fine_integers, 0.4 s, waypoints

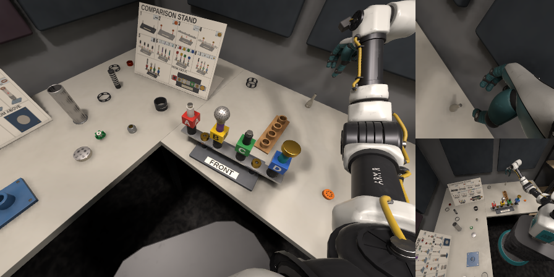R 526 -661 188, 0 0 -100, 87 -50 0, 44, tips 15 17 124, 24 76 125, 7 76 125, -10 40 66, -22 39 60. Base. Head -18 48. Camera 120 -30 542, 55 -20 -81, -31 -95 3
52583,-66060,18781,27198,15691,-73,4382,1513,1720,12413,2373,7580,12504,655,7624,12485,-976,4042,6606,-2165,3919,5973,0,0,0,-3147,8388

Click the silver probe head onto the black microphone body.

52689,-65912,1955,27162,15672,64,4385,1525,1698,12414,2370,7579,12497,653,7641,12489,-977,4044,6650,-2145,3921,6024,1,-8,3,-3140,8387
